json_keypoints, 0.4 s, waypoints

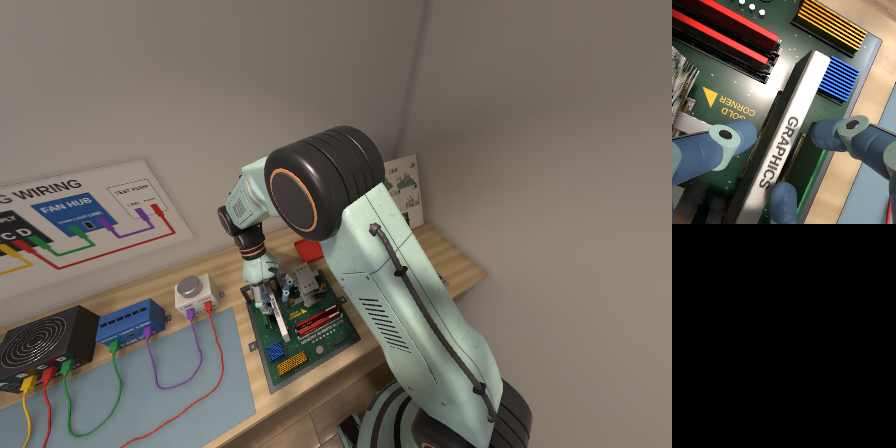R 375 186 116, -45 -1 -90, 3 100 -3, 43, tips 0 -28 147, 24 14 147, -29 16 147. Base. Camera 43 172 697, 63 -33 -70, -47 -88 0
{"arm": {"points": [428.4, 187.1, 223.8, 374.0, 154.3, 117.3, 375.8, 216.9, 115.6], "thumb": [0.0, -27.6, 146.8], "index": [24.0, 14.0, 146.5], "middle": [-28.5, 15.9, 146.9]}, "base": [0.0, 0.0, 0.000]}

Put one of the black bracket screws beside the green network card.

{"arm": {"points": [428.7, 186.2, 250.6, 374.5, 163.3, 143.8, 375.9, 206.6, 142.6], "thumb": [0.0, -19.1, 146.9], "index": [15.9, 9.1, 146.2], "middle": [-18.1, 10.3, 146.5]}, "base": [0.1, 0.1, 0.000]}
